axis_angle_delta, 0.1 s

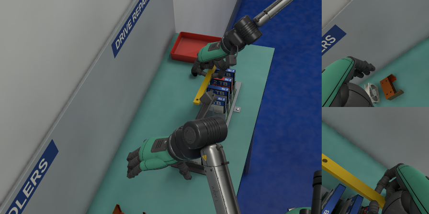R 525 -223 133, 0 0 -100, 100 -4 0, 5, tips 18 32 106, 18 60 108, 6 45 62, -10 42 56, -22 41 51. L 523 211 273, 0 0 -100, -100 0 0, 96, tips 15 12 123, 21 -106 124, 4 -106 125, -13 -107 122, -28 -104 102. Camera 304 638 1044, 27 -59 -76, -94 -32 -9

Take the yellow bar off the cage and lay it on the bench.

right position: 3.9 1.3 0.2; rotation: 0.73 -0.01 -0.69 0.1; gripper: 0.0; thumb: 0.0 0.8 -0.4; index: 0.2 -1.1 -0.7; middle: 0.0 0.0 0.0; ring: -0.1 0.1 -0.1; little: 0.0 0.0 0.1
left position: 0.1 0.0 0.0
